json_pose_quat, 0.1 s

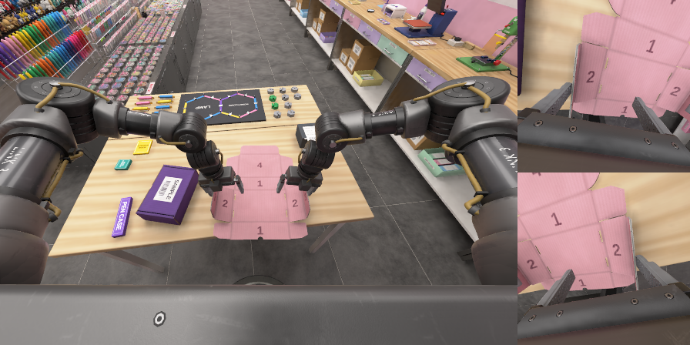R 472 -133 117, 0 17 -99, 0 -99 -17, 110. L 469 122 117, 0 -17 -99, 1 -99 17, 110. Base. Head 0 54. Camera 123 0 715, 59 0 -81, 0 -100 0
{"right": {"position": [0.472, -0.133, 0.117], "rotation": [0.083, -0.997, -0.002, -0.001], "gripper": 0.110}, "left": {"position": [0.469, 0.122, 0.117], "rotation": [0.084, 0.996, 0.005, 0.000], "gripper": 0.110}, "base": [0.000, 0.000, 0.000], "head": [0.001, 0.943]}

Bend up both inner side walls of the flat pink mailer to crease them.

{"right": {"position": [0.472, -0.112, 0.124], "rotation": [0.086, -0.996, -0.003, -0.001]}, "left": {"position": [0.469, 0.102, 0.125], "rotation": [0.087, 0.996, 0.005, 0.000]}, "base": [0.000, 0.000, -0.001]}
